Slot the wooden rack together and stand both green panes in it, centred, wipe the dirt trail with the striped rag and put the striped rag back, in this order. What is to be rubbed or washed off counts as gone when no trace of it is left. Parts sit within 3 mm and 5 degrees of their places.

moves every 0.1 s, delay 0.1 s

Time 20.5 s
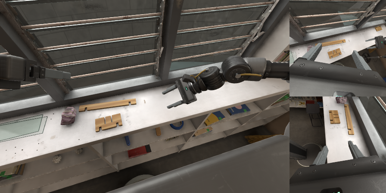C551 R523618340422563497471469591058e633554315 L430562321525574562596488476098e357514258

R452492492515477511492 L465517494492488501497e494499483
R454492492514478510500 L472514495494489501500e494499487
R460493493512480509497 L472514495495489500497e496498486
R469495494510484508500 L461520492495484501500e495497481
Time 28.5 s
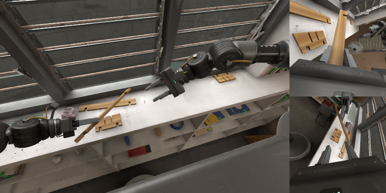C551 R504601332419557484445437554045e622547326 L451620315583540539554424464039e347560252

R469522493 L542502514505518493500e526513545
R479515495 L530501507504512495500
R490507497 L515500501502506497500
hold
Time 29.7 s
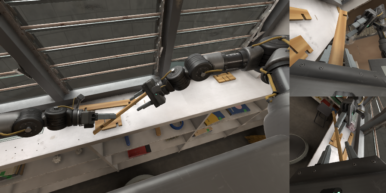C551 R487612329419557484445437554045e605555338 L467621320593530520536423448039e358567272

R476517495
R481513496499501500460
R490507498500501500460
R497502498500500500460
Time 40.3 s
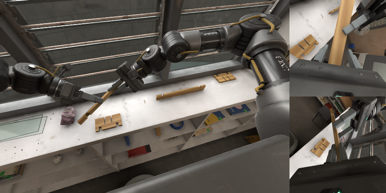C551 R465594333420555477440426531011e583543345 L456597323579561506555434448061e357543272

R505501501499501499500 L478485498501500500500
R514505503497502498500 L472482497502501500500
R527510506494505497500 L473490497505503501505
R541515509491508496500e535505489 L480506499509506503500
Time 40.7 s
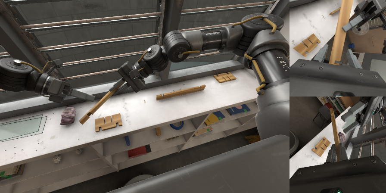C551 R468595333420556477440427533011e586544345 L449591322579561507555435447061e354541266

R552519513488510495500e545505485 L488527502514509505511
R557521515487511494500 L493544504520513506500
R558522515487511494500 L494554504524515507509
R556522515487511493500 L492557503525516507500
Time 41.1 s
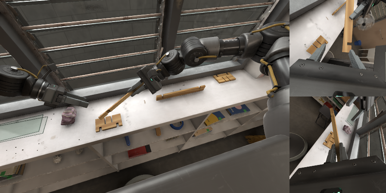C551 R487603338421558479441438552011e602547339 L442601323577564509550450429075e352544264

R556521514487511493500 L491557503526516507508e500524504
R555521513487511493500 L492556503525515507500e502524505
R557521513487512493500 L494554503521513507503e504525506
R558521515487512494500 L497552502515509505500e505527506
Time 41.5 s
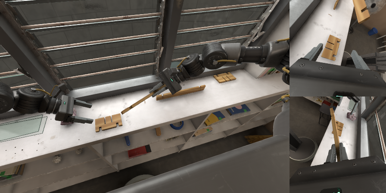C551 R511611344423561480446455571011e619550329 L439625324573566516534485407092e353553266

R558522515487511494500 L499546501509504502500e505524505
R558522515487511493500 L499536500e505522504
R557521514487511493500 L499521500501500500500
R555521513487511493500 L499509499
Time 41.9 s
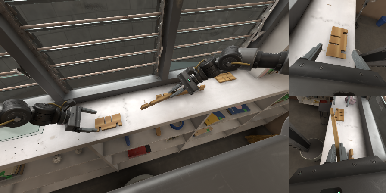C551 R535620350426564481457475586011e630552319 L438644325572567520526500403095e355563268

R553522513488511494500
R548521512489510495500
R537524509492507496500
R522530506495504497500
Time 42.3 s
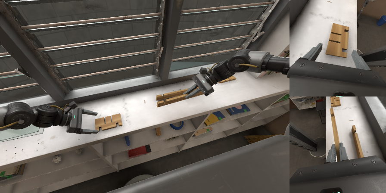C551 R558629355428566481470494595011e634553315 L438646325572566520526500403095e355565268

R509532503498502498500
R502528501
R500518500
R500508500
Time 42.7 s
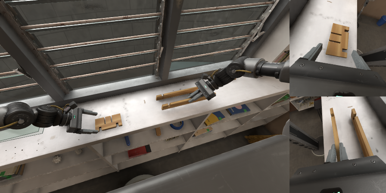C551 R564642356429567480473500596011e632558316 L438646325572567520526500404095e355565268

hold
hold
hold
hold
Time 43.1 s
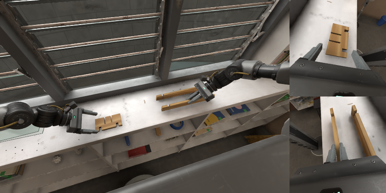C551 R564644356429568481473499596011e631559317 L438646325572567520526500404095e355565268

hold
R500501500499500500500
R500503500e497498503
R500505500
R499505501500500501500
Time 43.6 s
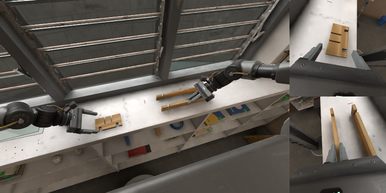C551 R564645356429567480473500596011e631558318 L438646325572567520526500404095e355565268

R499505501
R500506500
R500506499
hold
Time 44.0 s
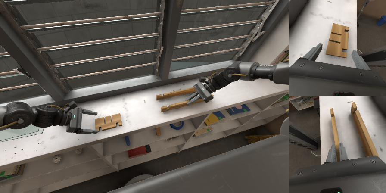C551 R563647357429567480473500596011e630559319 L438646325572566520526500404095e355565268

R500500500
hold
hold
hold
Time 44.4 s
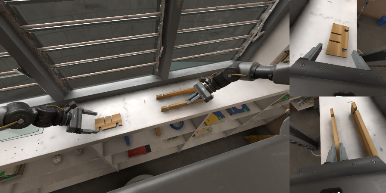C551 R563647357429567480473500596011e630559319 L438646325572566520526500404095e355565268

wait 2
R500500499499500500529 L502505500
L505510501
L506512501500499501500
R500498500 L505511501500499501460
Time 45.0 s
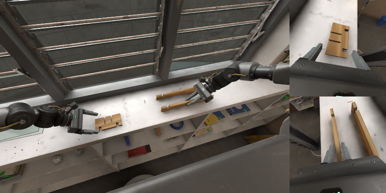C551 R563647357429567480473501596030e630559319 L439648325572566520526500404095e356566269

R500492500 L503507500500499500460
R500485500 L501503499500500500460
R500477499 L500500500500500500460
R500471500 L499500499500500500490
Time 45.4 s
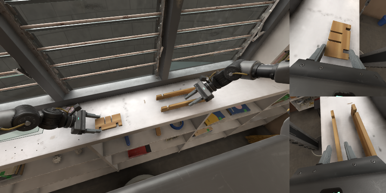C551 R563644357429567480473501596040e630558318 L440651325571567520527500404075e357569270

R500474500 L500500500500500500490
R499480500 L500498500500500500490
R494485500497503501500 L500490500
R488486501493506501500 L500480500
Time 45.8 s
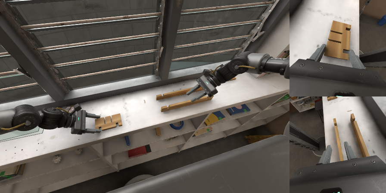C551 R563634357429567480474501596040e633554316 L440651325571567520527500404074e357568270

R480481500487509502500 L502470501501501500500
R472473500483513502503 L507464503503502500500
R467468501481516502500 L517467508507504500500
R464466502479517502500 L528473513511507500500
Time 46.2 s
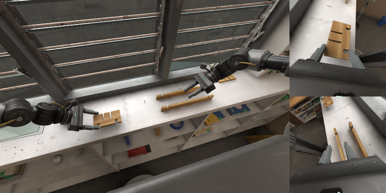C551 R556625357424562479486516598042e633553316 L441640326572567521526502404074e355563269

R464466503478517503500 L540478519515510500500e517496526
R464466504478517503500 L548480524519512500500e523498532
R467468504480516503500 L552482525520513500500e526500533
R470470502482515502500 L553481525521513500500
